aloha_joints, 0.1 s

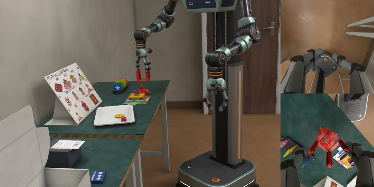R joints -29 45 115 38 -80 -69, 286 -389 162, 1 -1 -100, 5 100 -1, 98, tips 0 -59 146, 12 55 147, -12 57 147. L joints 10 20 72 20 -83 126, 460 394 95, 1 0 -100, 68 -74 0, 26, tips 0 22 146, 12 -20 146, -12 -20 146. Torso joints 917. Base. Camera 1591 1356 583, -57 -78 -26, -80 60 -7
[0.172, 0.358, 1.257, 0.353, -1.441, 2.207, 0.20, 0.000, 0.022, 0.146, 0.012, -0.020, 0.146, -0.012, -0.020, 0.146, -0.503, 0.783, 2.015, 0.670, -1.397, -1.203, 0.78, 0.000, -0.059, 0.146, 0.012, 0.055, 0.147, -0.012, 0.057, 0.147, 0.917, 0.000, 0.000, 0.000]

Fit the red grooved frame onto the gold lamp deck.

[0.176, 0.357, 1.251, 0.352, -1.439, 2.204, 0.21, 0.000, 0.022, 0.146, 0.012, -0.021, 0.147, -0.012, -0.021, 0.147, -0.275, 0.498, 1.968, 0.473, -1.643, -1.322, 0.66, 0.000, -0.044, 0.147, 0.012, 0.044, 0.148, -0.012, 0.045, 0.148, 0.917, 0.000, 0.000, 0.000]
